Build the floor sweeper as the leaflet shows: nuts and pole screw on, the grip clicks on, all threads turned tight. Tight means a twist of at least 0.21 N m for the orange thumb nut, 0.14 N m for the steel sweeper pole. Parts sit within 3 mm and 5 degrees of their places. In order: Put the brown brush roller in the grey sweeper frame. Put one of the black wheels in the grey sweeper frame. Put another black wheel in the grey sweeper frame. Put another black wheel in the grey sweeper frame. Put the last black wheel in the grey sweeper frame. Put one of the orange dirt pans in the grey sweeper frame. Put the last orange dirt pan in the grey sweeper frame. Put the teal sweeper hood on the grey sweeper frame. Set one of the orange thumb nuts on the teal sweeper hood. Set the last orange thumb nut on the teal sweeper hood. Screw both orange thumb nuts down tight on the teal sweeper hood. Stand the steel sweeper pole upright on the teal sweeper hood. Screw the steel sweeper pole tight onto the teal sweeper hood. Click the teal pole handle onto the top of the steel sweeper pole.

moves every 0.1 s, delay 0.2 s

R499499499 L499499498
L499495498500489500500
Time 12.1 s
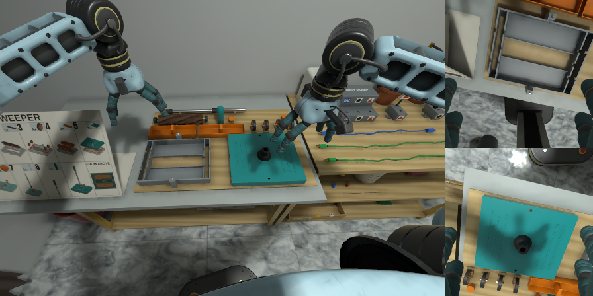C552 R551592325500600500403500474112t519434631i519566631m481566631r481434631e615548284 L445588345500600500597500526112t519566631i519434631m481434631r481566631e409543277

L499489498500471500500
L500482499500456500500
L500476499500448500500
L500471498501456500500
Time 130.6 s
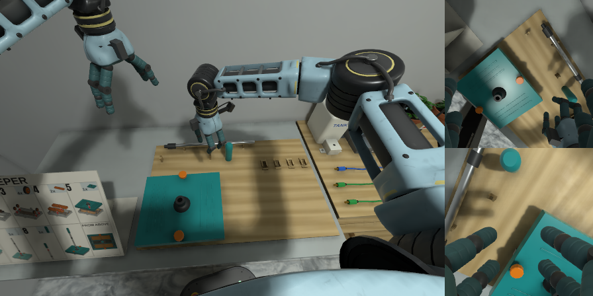C552 R491621346500600500556500417040t519472631i519528631m481527631r481472631e560550317 L444571345500600500557500582112t519566631i519434631m481434631r481566631e413536277

hold
hold
R498498497500479500500t500496500i500503500m500504500r500496500 L500491489500489500500t500497500i500504500m500504500r500496500
R495497496500458500500 L499487478500479500500t500488500i500512500m500512500r500488500
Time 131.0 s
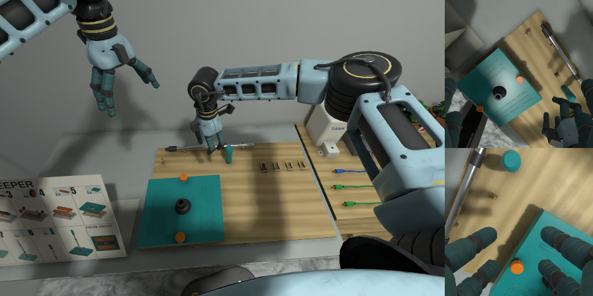C552 R490623346500600500556500417040t519472631i519528631m481527631r481472631e560550317 L444572345500600500557500582112t519566631i519434631m481434631r481566631e413535277

R492499494500444500500 L498495463500471500500t500488500i500512500m500512500r500488500
R490502492500439500500 L497511450500469500500t500489500i500511500m500511500r500489500
R488506492501438500500 L498527440500468500500t500489500i500511500m500511500r500489500
R487509492501438500500 L501537436499468500500t500489500i500511500m500511500r500489500
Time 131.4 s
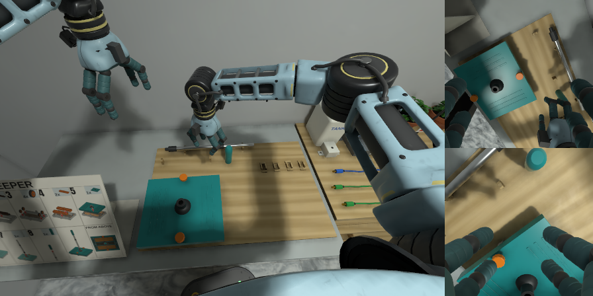C552 R488622344500600500588500452046t518469631i519530631m481531631r481469631e559551317 L444570337500600500536500593094t519555631i519444631m481444631r481556631e407534273

R487510492501438500500 L508542435499468499500t500489500i500511500m500511500r500489500
R487511492500438500500 L515544437499468499500t500489500i500511500m500511500r500489500
R486512491500438500500 L525546440498468499500t500489500i500511500m500511500r500489500
R486513491500438500500 L533546444498469499500t500494500i500511500m500511500r500489500
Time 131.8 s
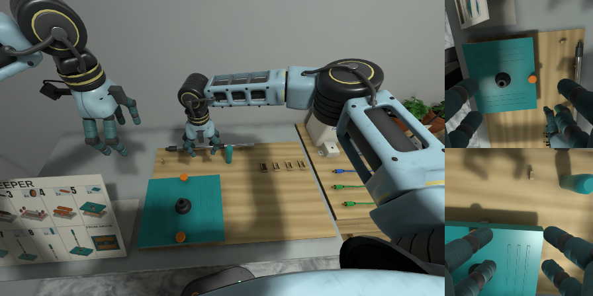C552 R484626342500600500597500524046t518468631i519531631m481531631r481469631e556553317 L445583316500600502499498600070t519542631i519456631m481456631r481544631e393539263

R486514491500438501500 L541545449498469499500t500495500i500505500m500505500r500495500e504509507
R486515491500437501500 L546545453499468499500t500497500i500505500m500505500r500495500
R486514491500437501500 L546550459499468499500t500489498i500514497m500514497r500486497
R486514491500437500500 L542557466499468499500t500499499i500502499m500502499r500498499
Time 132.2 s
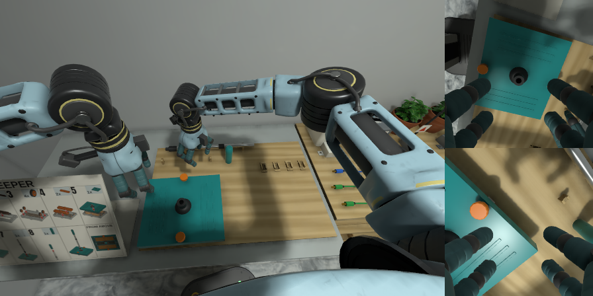C552 R479631340500600500555500583046t518468631i519531631m481531631r481469631e551557317 L456599298500600501462499592052t519534631i519466632m481466632r481534631e389543260

R487513492501438500500 L532564474499468499500t500501500
R488513492500438501500 L523567481499468499500t500504501i500495501m500495501r500505501
R489513493500438501500 L515566487500469499500
R490513493500440501500 L509561491500470499500
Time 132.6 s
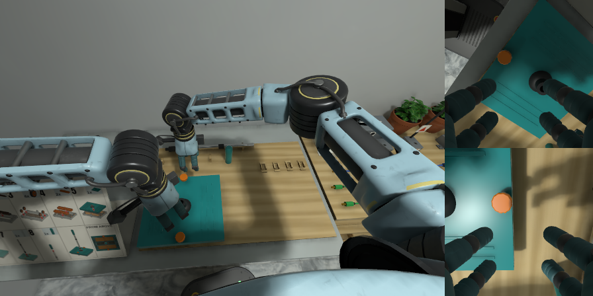C552 R474635337500600500493500600046t519468631i519531631m481531631r481469631e545560316 L468616288499600500433499575043t519530630i519471630m481471630r481529630e395549268

R491518494500454500500 L505554495501476499500e507529503
R492521494501470500500 L502545496501483500500e507523502
R495516496501485500500 L501529498
L501514499500496500500
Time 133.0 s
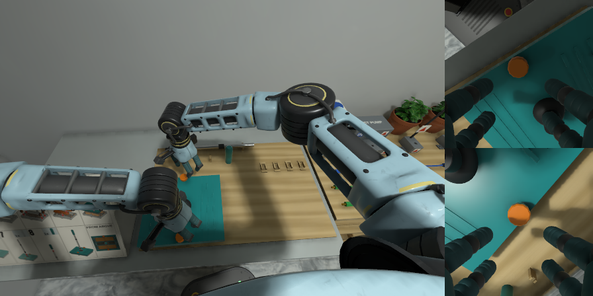C552 R470641335500600499428501569046t518468631i519531631m481531631r481469631e541563315 L472639285500600500411500545047t519532631i519468631m481468631r481532631e400561271

L501504499
hold
hold
hold
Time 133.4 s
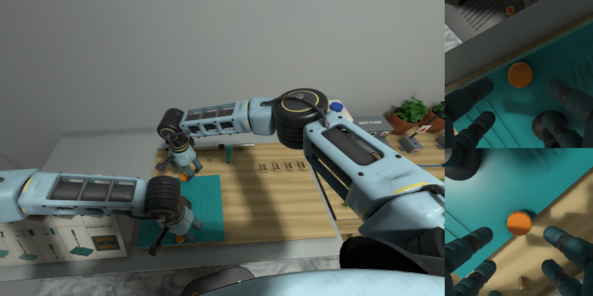C552 R469645334500600500422500562046t519468631i519531631m481531631r481469631e539565314 L472645285500600500408500540047t519532631i519468631m481468631r481532631e401565271

hold
hold
L502499500
hold
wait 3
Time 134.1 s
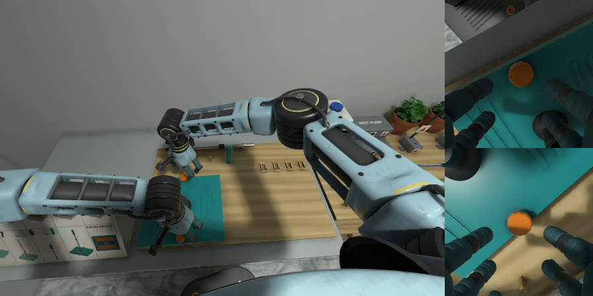C552 R469645334500600500422500562046t518468631i519531631m481531631r481469631e539565314 L472645285500600500408500540047t519532631i519468631m481468631r481532631e401565272

R501506499t500505500i500495500m500496500r500504500 L500507499t500495500i500505500m500505500r500495500
R501513499 L499513499
R501517499r500504500 L499517499t500495500i500505500m500505500r500495500
R501516499t500504500i500495500m500496500r500504500 L500516499t500494500i500505500m500505500r500495500
R501512499t500504500i500495500m500496500r500504500 L500513499t500494500i500505500m500505500r500495500
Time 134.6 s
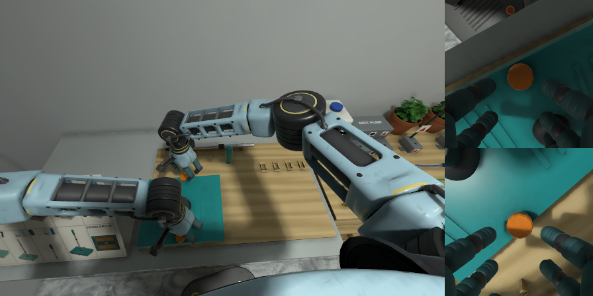C552 R469646334500600500422500562040t519472631i519528631m481529631r481471631e539566314 L472647285500600500408500540041t519528631i519471631m481471631r481529631e401566272

R501509499i500495500m500496500r500504500 L501509499t500494500i500505500m500505500r500495500
R501505499t500504500i500495500m500496500r500504500 L501505499501501500500t500494500i500505500m500505500r500495500
R501502499t500504500i500495500m500496500r500504500 Lt500494500i500505500m500505500r500495500
R501500499500501500500i500501500m500496500r500504500 L501500499500501500500t500500499i500505500m500505500r500495500
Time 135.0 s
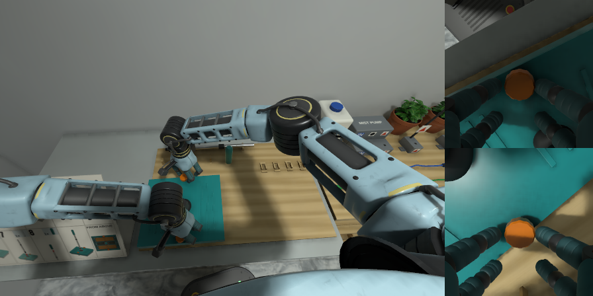C552 R469652334500600500422500563030t519476631i519522631m481524631r481476631e538569313 L472652285500600500408500540028t519521631i519477631m481477631r481523631e402569271

Rt500504501i500501500m500496501r500504501 L501500499500501500500i500501500m500505500r500495500
R502500499500502500500t500499501m500496501r500504501 L502500499500502500500m500505500r500495500
R502500498500503500500m500496500r500504500 L501500499500503500500m500505500r500495500
R502500498500510500500m500495500r500506500 L502500498500510500500m500505500r500495500
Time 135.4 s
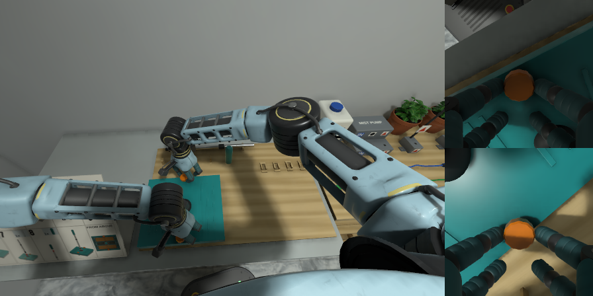C552 R469652334500600500423500563026t518480631i519522631m481520631r481480631e538569313 L472652285500600500409500541026t519521631i519479632m481482631r481518631e402569271

R503499497500520500500m500494500r500506500 L503500497500520500500t500501501m500505500r500495500
R504499494500537500500r500505500 L505499495500537500500m500505500r500495500e506490507
R505499492500553500500m500495500r500506500e505497502 L507499493500553500500m500505500r500495500e509486510
R505499490500563500500m500495500r500506500e505497502 L507499491500563500500m500505500r500495500e510484511
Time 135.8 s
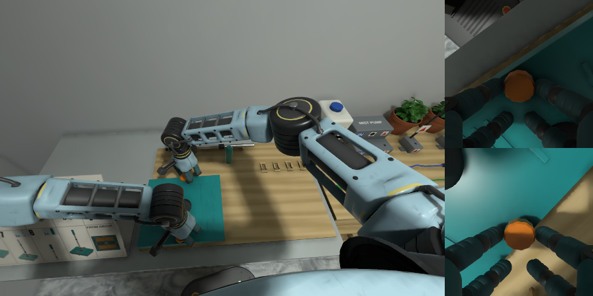C552 R470652334500600500433500574028t518478632i519523631m481515631r481486631e538569313 L473652284500600500416500555027t519522631i519479631m481488631r481512631e403569272

R503499489500567500500m500495500r500506500e504498502 L506500490500567500500m500505500r500495500e511485509
R501499488500569500500m500495500r500506500 L503500489500569500500t500497499i500503499m500502499r500498499e508484508
R499500488500569500500m500495500r500505500 L501500489500569500500t500489496i500516494m500513493r500487493e507483507
R496500489500569500500t500506498i500492498m500493497r500507497 L498500489500569500500t500481493i500528488m500524485r500476485e507483506
